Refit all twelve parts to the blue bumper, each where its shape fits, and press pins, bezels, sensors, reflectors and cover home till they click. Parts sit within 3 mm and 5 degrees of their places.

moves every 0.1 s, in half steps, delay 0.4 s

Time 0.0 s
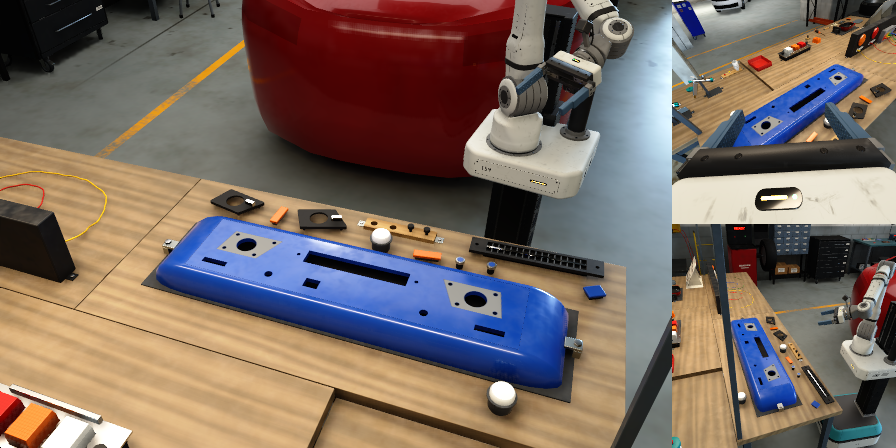C539 R608655544422538449446501584110e629602658

hold
B500500497
B500500490
B500500478
B500500463
R498500500 B500500448
R498500502 B500500434
B499500420
R498500502 B499500409
B499500399
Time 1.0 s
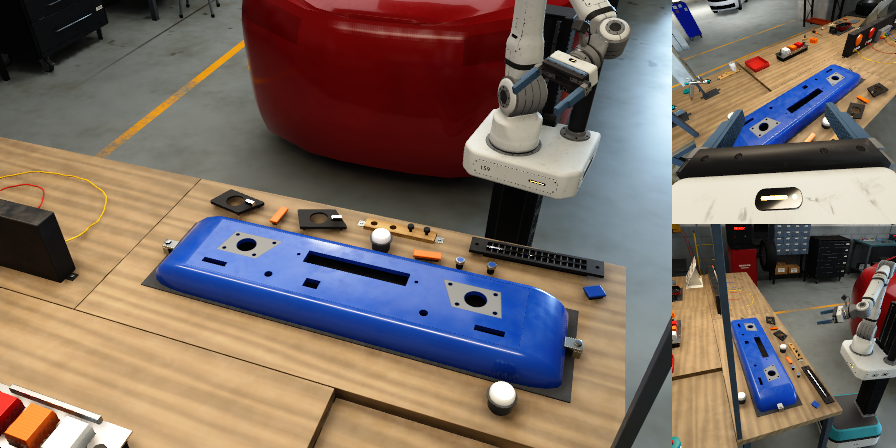C539 R604655545421538452449501586110e629602659

B500500392
R496502499 B499501383
R496500499500502500500 B498502380
R506498501 B500500379
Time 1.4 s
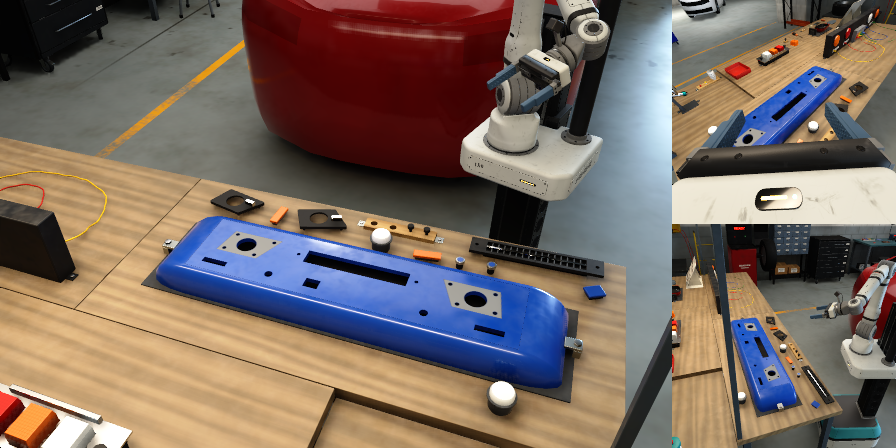C539 R587655553414538465463501593110e629602661

B503498381
B500503387
B499503391
B501498403
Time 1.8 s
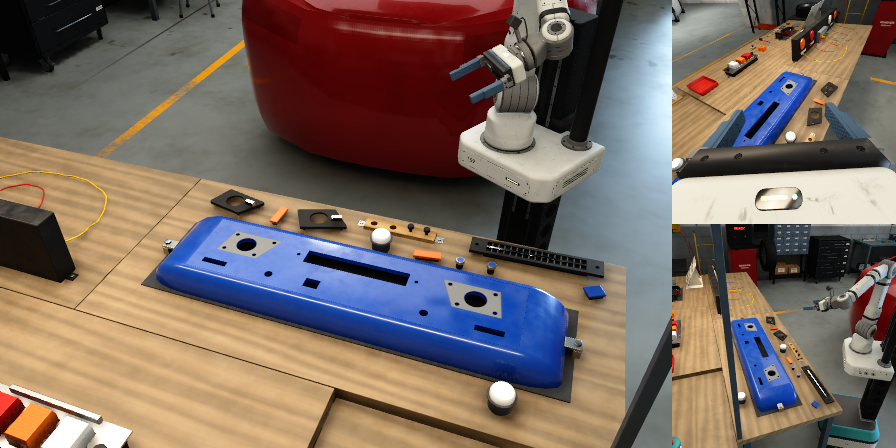C539 R565654568408537486486501599110e630602664

R486502507 B500499408
B498502417
B500499430
B501498441
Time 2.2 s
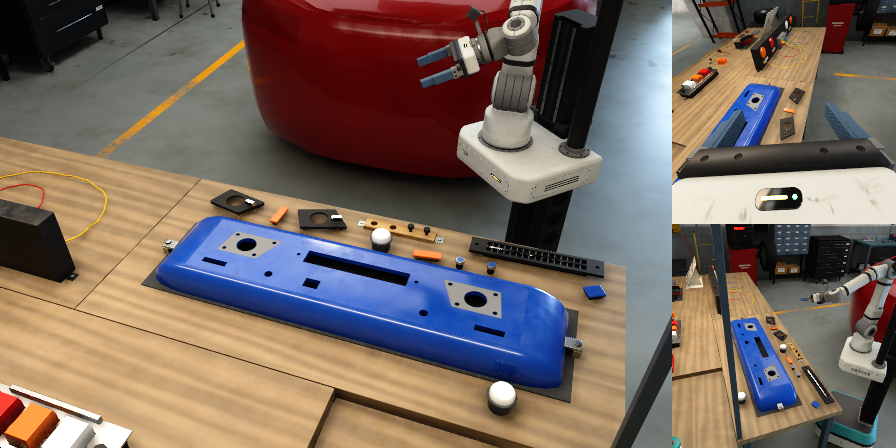C539 R545654589408537509510501599110e631602666

R492502506 B500500453
B500500465
R503500497500498500500 B502498479
R493502505 B507499487
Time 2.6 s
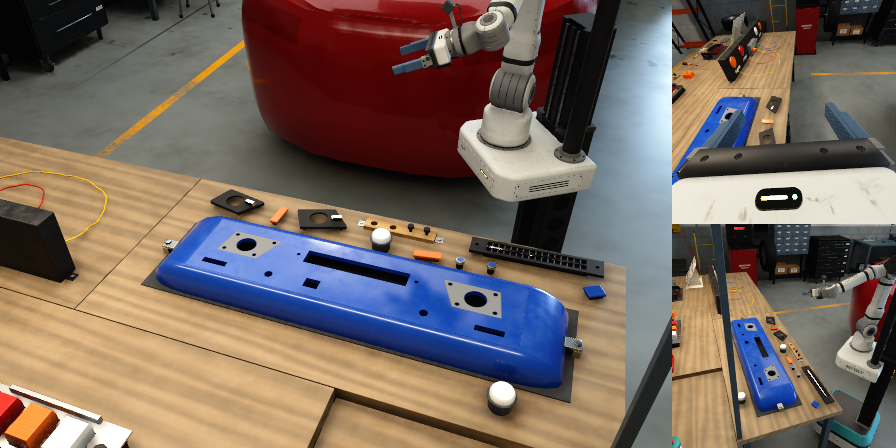C539 R533655607411538525527501596110e633602667

R503500497 B518499492
B530499495
B540499498
B546500500
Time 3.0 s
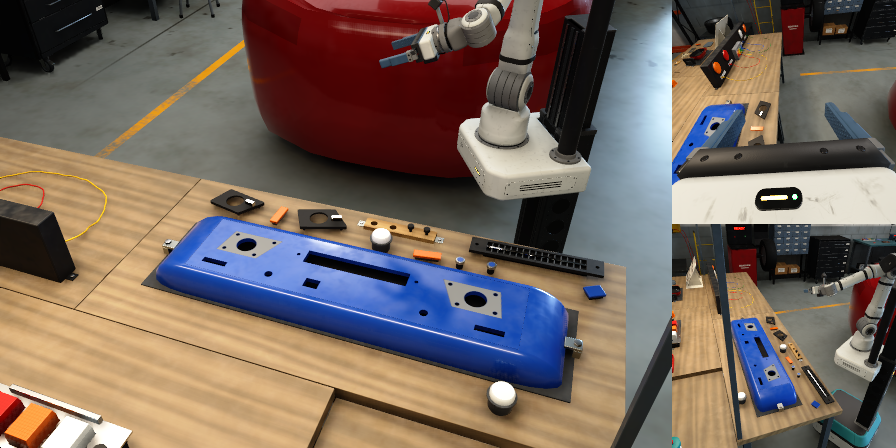C539 R530655614412538530532501595110e632602667

B550500501
B549500501
B546500501
B538500501
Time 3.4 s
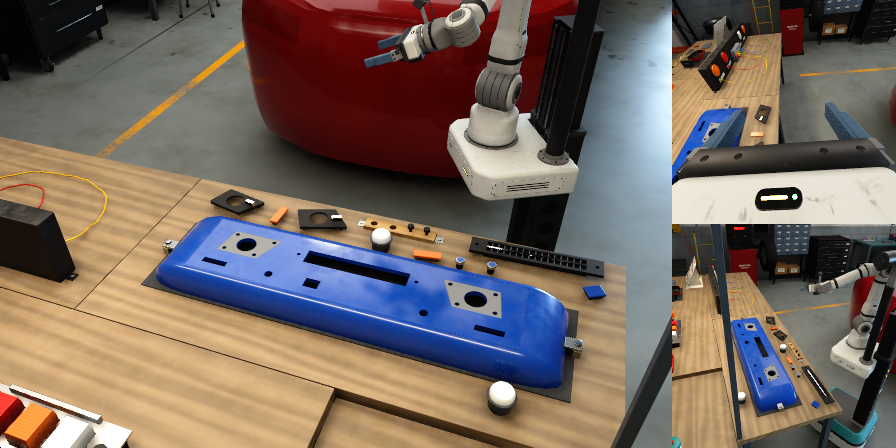C539 R517655613413538531533501594110e618602665

B528500501
B516500501
B506500504
B501500510
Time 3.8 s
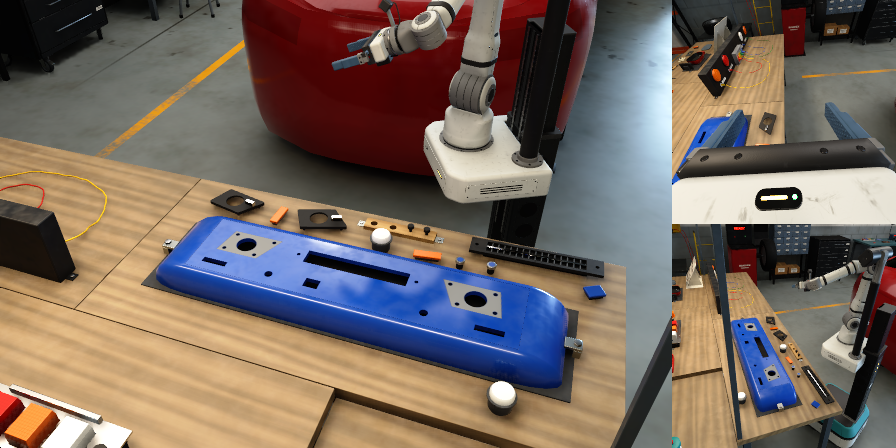C539 R498655611413538531533501594110e600602663

B500500521
R500500498 B500500534
B499500547
B499500560
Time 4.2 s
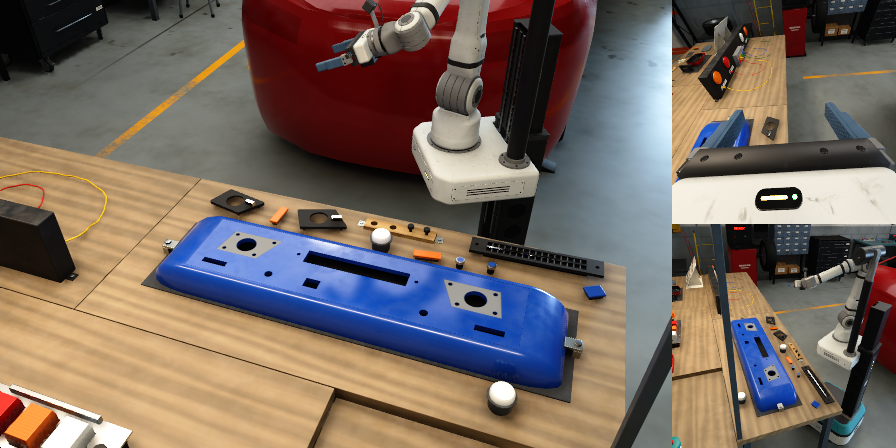C539 R493655610413538531534501594110e596602663

B500500571
R500500498 B501500583
R499500496 B501500594
B501499603
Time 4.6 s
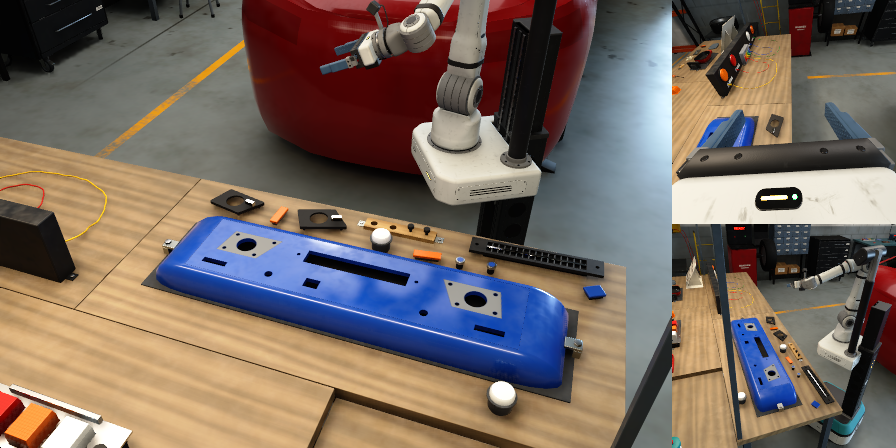C539 R496655603411538525528501596110e596602662

B501500610
R499502496500498500500 B501500617
B500499621
B501501623
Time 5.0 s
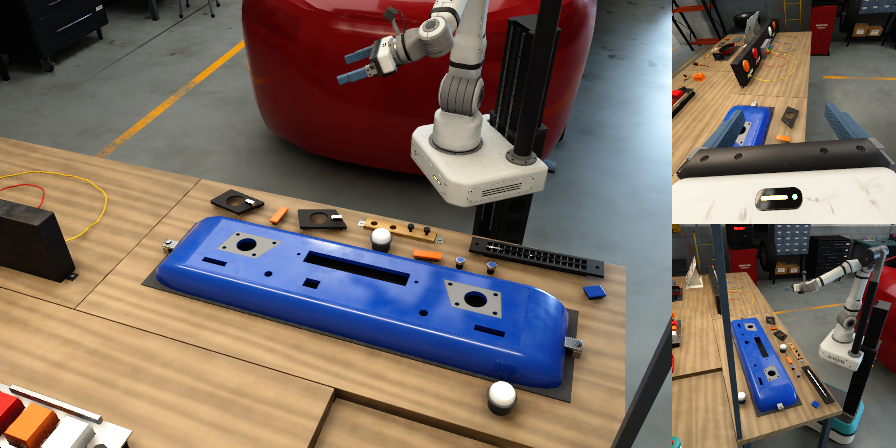C539 R506655587408538511512501599110e594602660

B503502623
R500504490 B500497616
B499497615
B502501611
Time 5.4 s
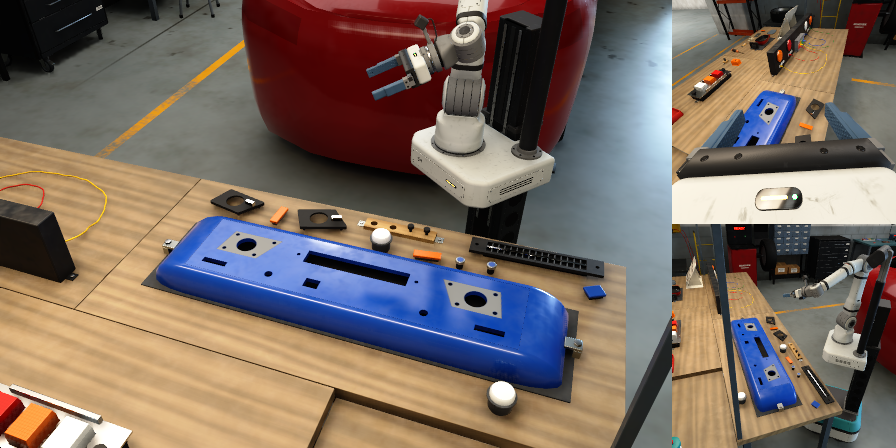C539 R525654567408538488488502599110e593602658

B500499606
B498495596
R493492521 B500499588
B502501581
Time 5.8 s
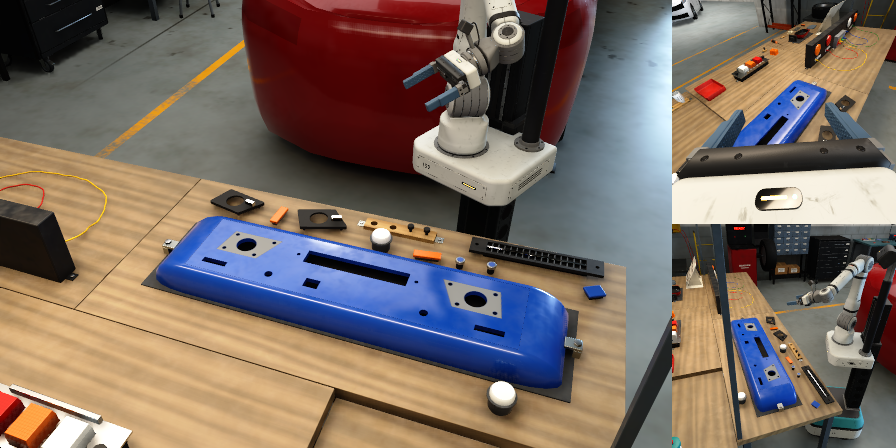C539 R550654549414538465463502593110e593602654

B500496568
B500497561
B501499551
R505506487 B500497540
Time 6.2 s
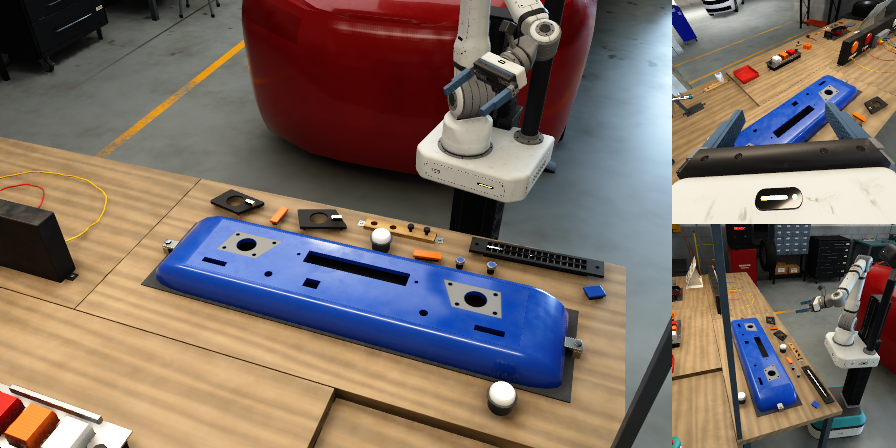C539 R574655538423538448444501583110e593602653

R495498503500502500500 B500496527
hold
hold
hold
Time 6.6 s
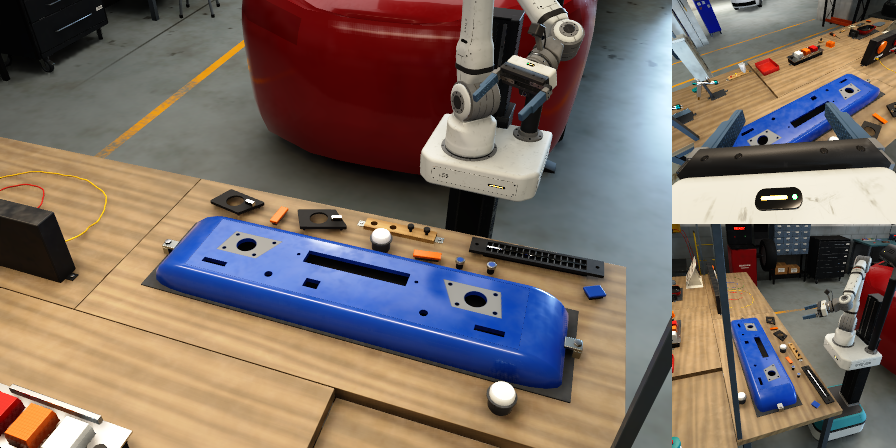C539 R588655535430538440435501576110e593602652

hold
hold
hold
hold
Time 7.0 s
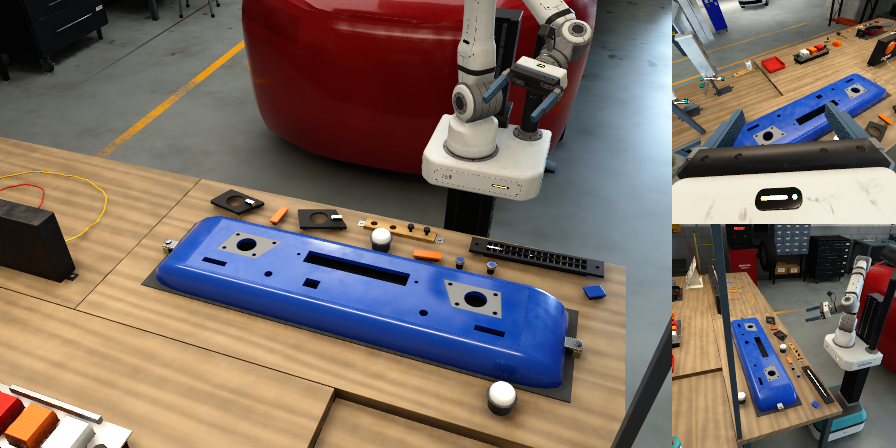C539 R590655535431538438434501575110e594602651

hold
hold
hold
R494502501503500497461 B500500500
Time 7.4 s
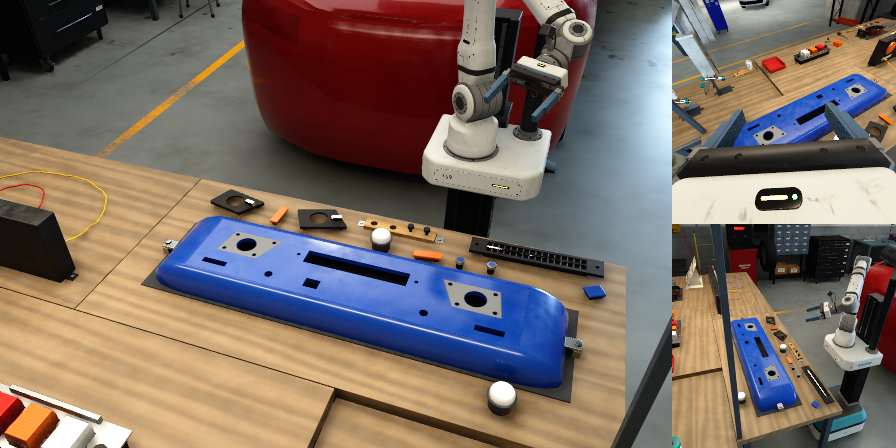C539 R590655535431538438433501575110e594602651

R487506505506502493500
R466524513509506490500
R445544518513510487500
R429564523514514483500
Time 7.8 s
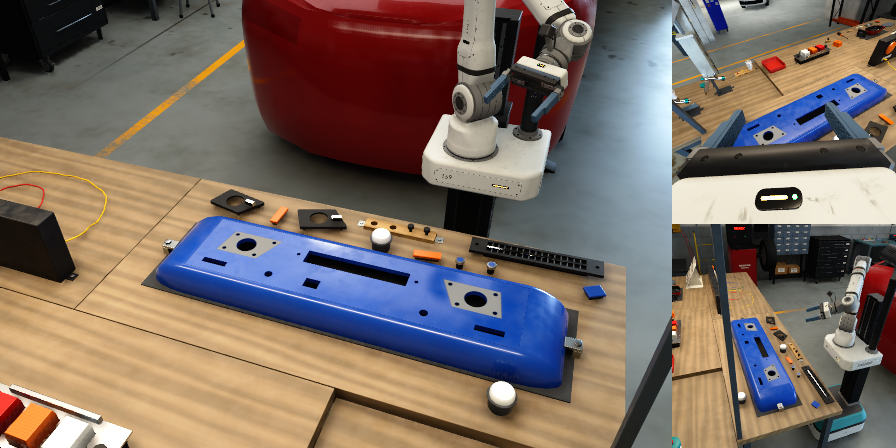C539 R590655535431538438433501575110e594602652

R423574523514516483500
R422582525512518482500
R425582524512518484500
R427584524510518484500
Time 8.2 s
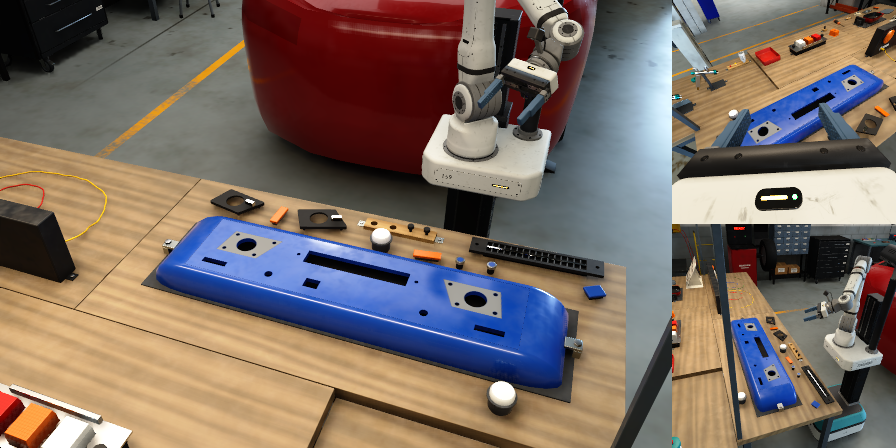C539 R580662539432549446438501579080e595602654

R429584525509516486500
R431588523509516486500
R433588522509516486500
R436590520507516485500
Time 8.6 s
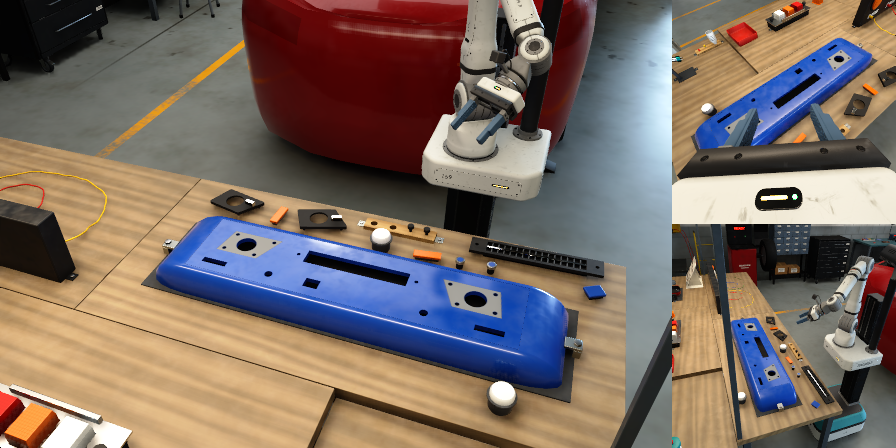C539 R565679543433561458448501585071e598602651

R438590521507514485500
R442592522505514487500
R444594520505512489500
R447596519505512489500
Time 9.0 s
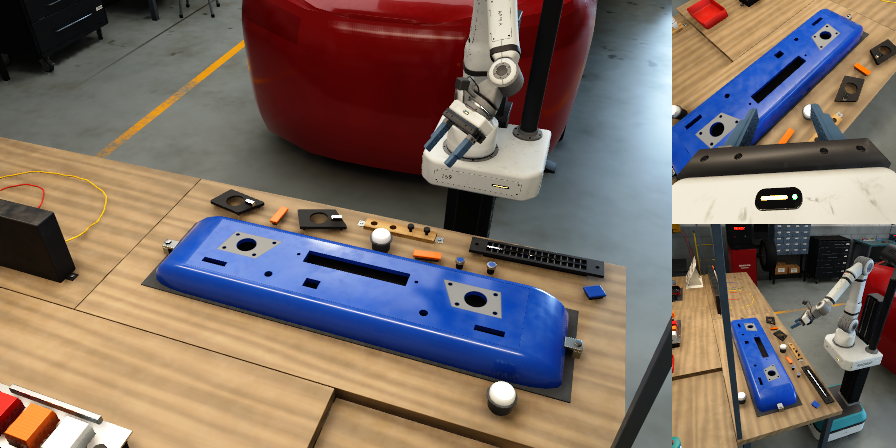C539 R553695547435569468457501590071e599601640

R449596515505510489500
R454598514505510489500
R458600515505508489500
R464594512502508490500
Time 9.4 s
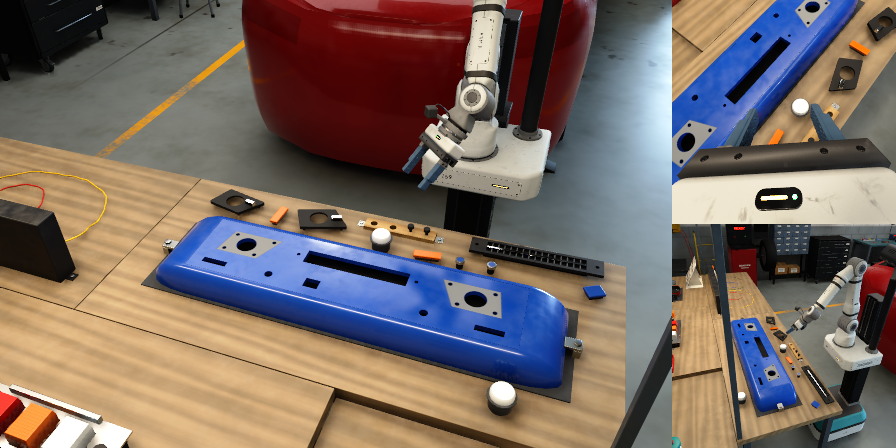C539 R541714551439576477465501594071e594602624

R471584510502506492500
R482562506
R489538504500502498500
R495516503
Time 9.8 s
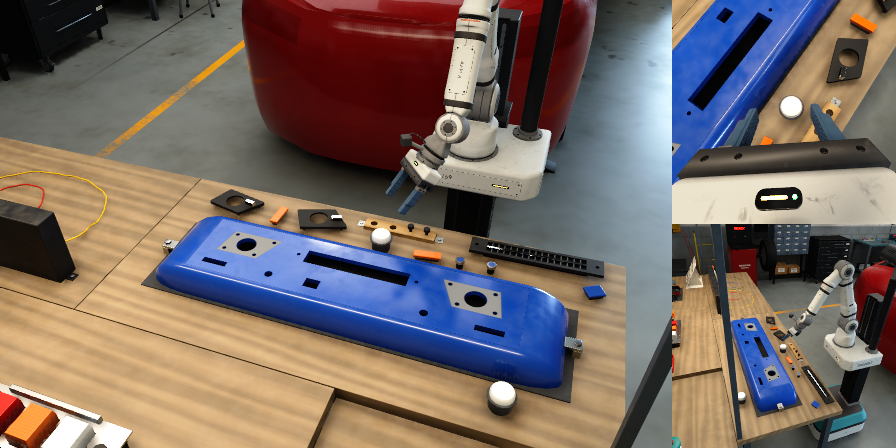C539 R530736554444581483472500596071e584608607

hold
hold
hold
R494504499
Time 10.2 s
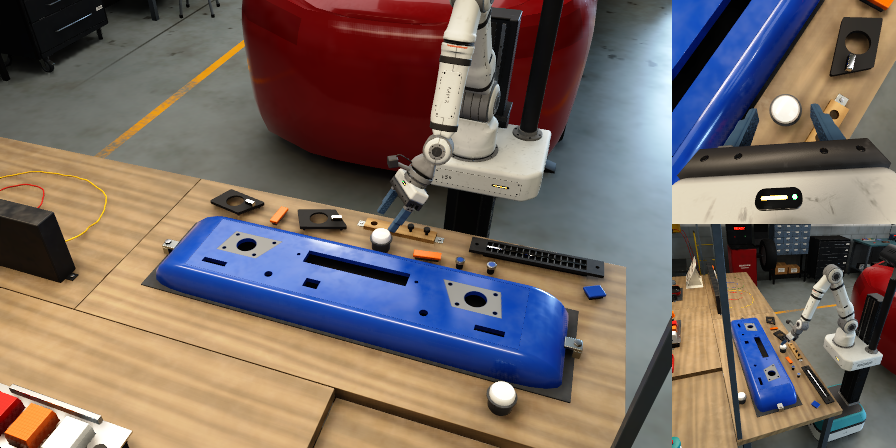C539 R528745555446583485474501597071e578612599

R489510495
R485522494
R485532494
R490534498
R496530499
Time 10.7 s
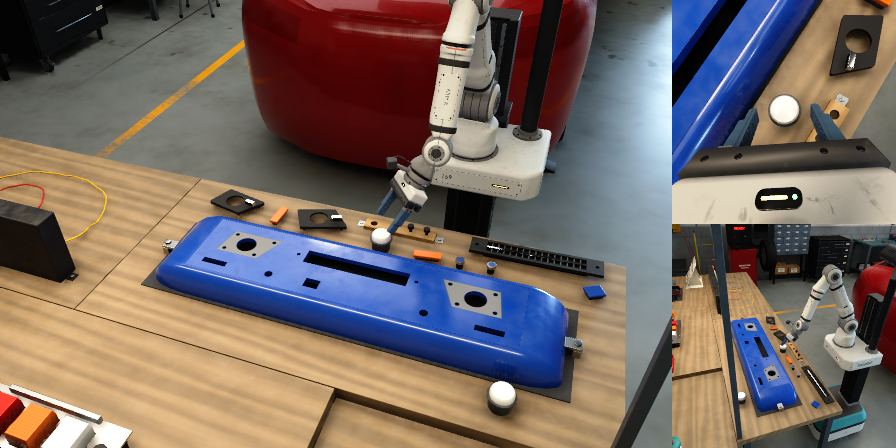C539 R527746555446583485474501597071e577613598

R500524500
R500520500
hold
hold
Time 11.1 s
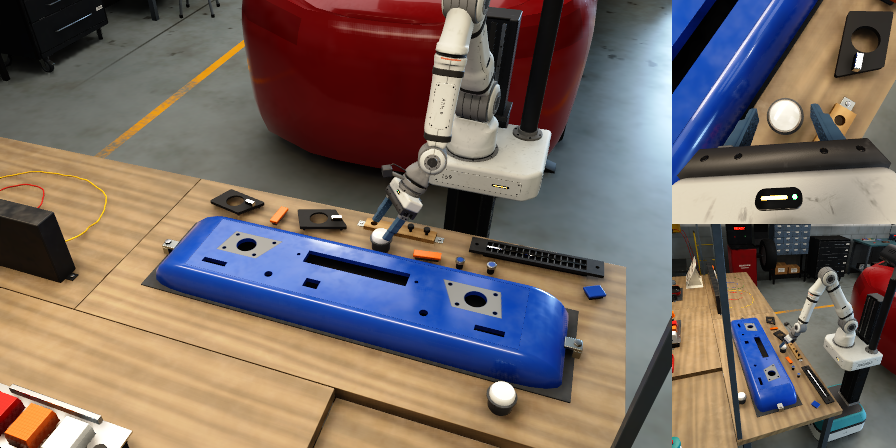C539 R525752554446583485474500597071e573617592

hold
R502500500
hold
R500500500500500500495
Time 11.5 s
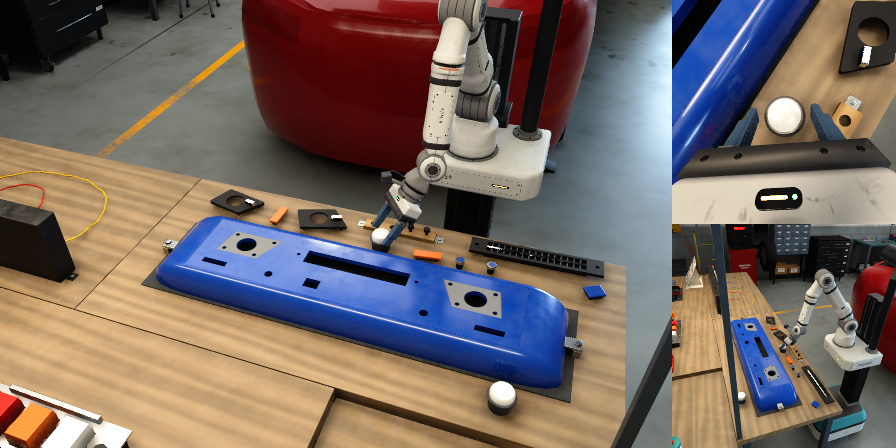C539 R524755554446583485474500596071e572619590

hold
R500500500500500500495
R500500500500500500495
hold
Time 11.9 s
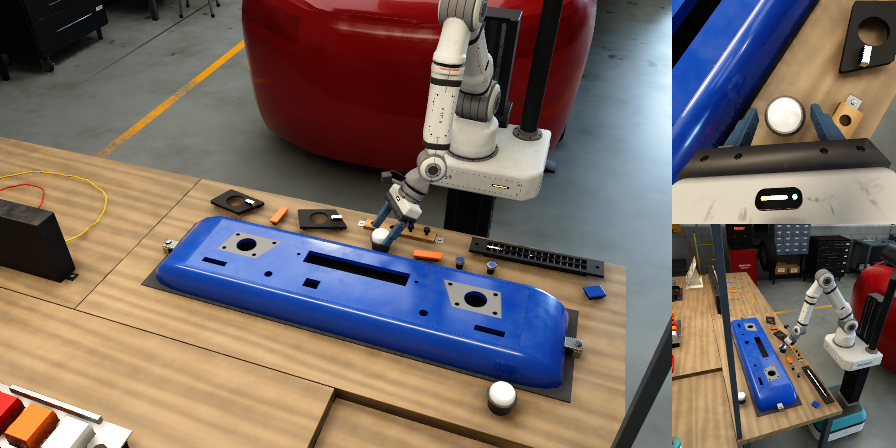C539 R525755554446583485474501597071e572619590

R500498500500500500495
hold
R500500500500500500495
hold
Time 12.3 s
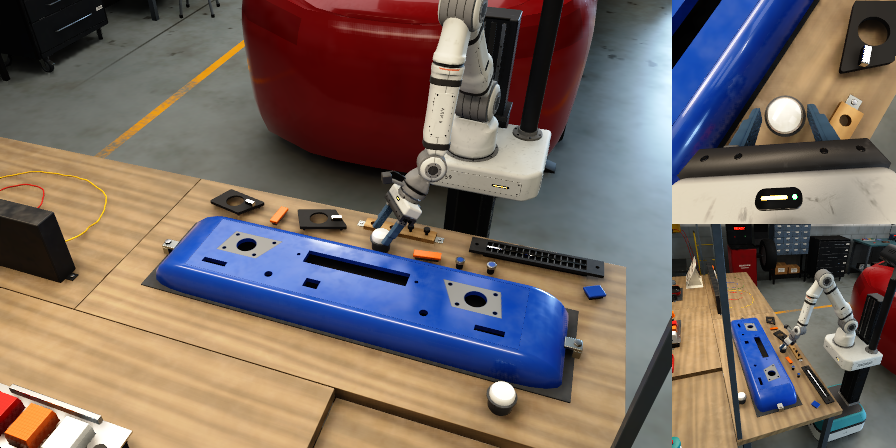C539 R525755554446583485474501597062e572619590

R500500500500500500495
hold
R500500500500500500495
hold
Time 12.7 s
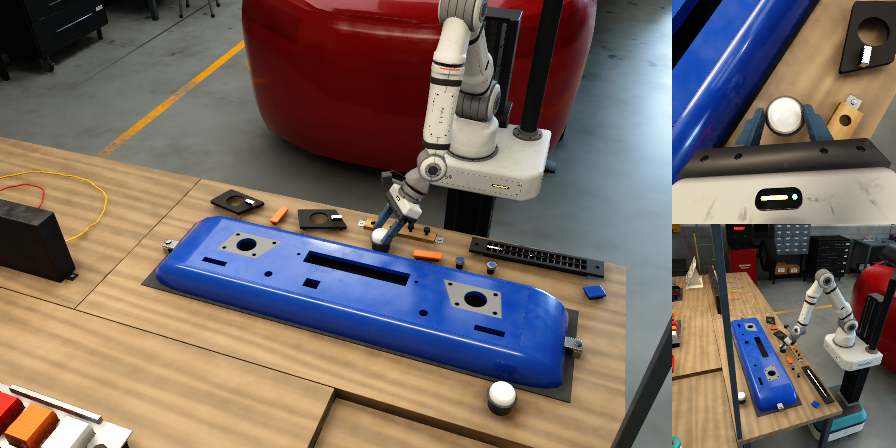C539 R525755554446583485474501596052e572619590

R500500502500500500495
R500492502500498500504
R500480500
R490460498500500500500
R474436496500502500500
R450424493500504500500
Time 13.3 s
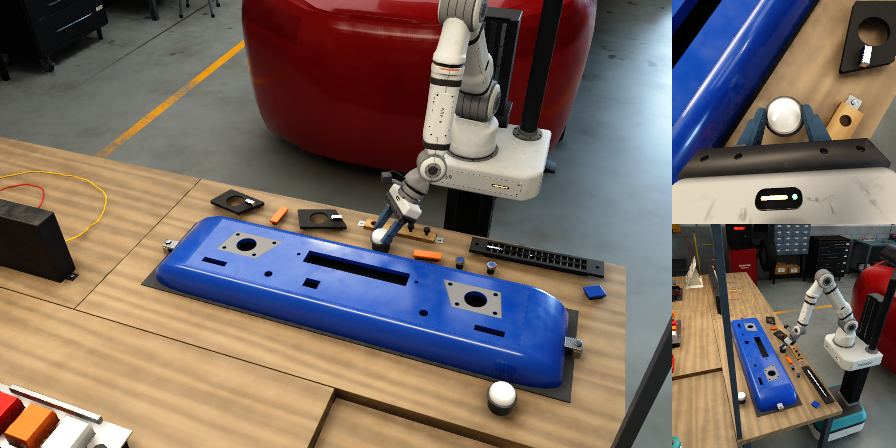C539 R525755554446583485474500596049e572619590

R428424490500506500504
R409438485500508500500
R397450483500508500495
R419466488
